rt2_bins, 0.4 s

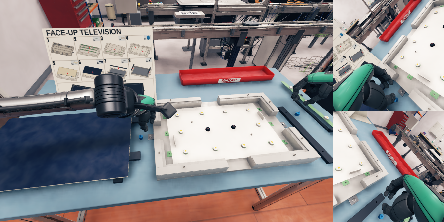R 492 -565 80, 0 0 -100, 90 44 0, 15, tips 15 33 123, 23 63 125, 6 63 125, -10 40 66, -21 39 60. L 432 15 79, 0 0 -100, -94 35 0, 19, tips 15 -30 124, 23 -64 126, 6 -64 126, -10 -40 66, -21 -39 60. Base. Head -6 40. Camera 132 -9 445, 69 -8 -72, -10 -99 1

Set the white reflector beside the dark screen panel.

0 127 154 128 129 127 182 203 128 128 128 128 128 128 128 128 128 128 128 128 128 128 128 123 112 128 127 127 72 203 128 128 128 128 128 128 128 128 128 128 128 128 128 128 128 128 128 128 128 128
